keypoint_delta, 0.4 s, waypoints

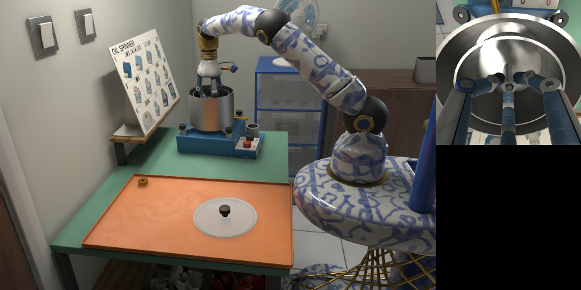R -41 409 1226, 0 100 0, -68 0 -73, 14, tips 0 -14 146, 14 8 146, -12 7 145. Base. Camera 594, -2 44 90, 100 4 0

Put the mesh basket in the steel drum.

R500506499504499505496499497t500497500i503502500m497502500 B500500500
